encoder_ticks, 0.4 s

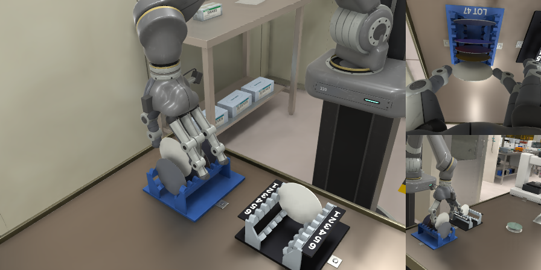R joints 26 29 8 99 -21 61 -121, 581 -188 142, 0 0 -100, 2 100 0, 92, tips 0 -61 176, 30 111 167, 0 55 178, -30 111 167. Torso joints 701. Camera 1040 309 605, -63 -56 -54, -64 77 -6
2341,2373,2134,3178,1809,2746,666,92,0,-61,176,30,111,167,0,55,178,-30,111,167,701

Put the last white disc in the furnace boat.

2341,2366,2135,3172,1805,2764,660,77,0,-57,176,30,111,168,0,50,178,-30,111,168,701
